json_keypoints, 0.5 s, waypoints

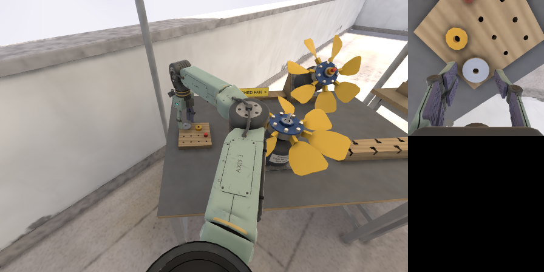R 870 37 63, 0 0 -100, -75 66 0, 60. Base. Camera 238 -6 559, 73 -5 -69, -7 -100 0
{"arm": {"points": [870.9, 37.1, 182.6, 900.6, 10.8, 62.4, 840.1, 63.4, 62.7]}, "base": [0.0, 0.0, 0.000]}

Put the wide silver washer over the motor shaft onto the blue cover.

{"arm": {"points": [870.5, 35.0, 167.3, 900.4, 8.8, 47.2, 840.0, 61.3, 47.4]}, "base": [0.1, -0.1, 0.000]}
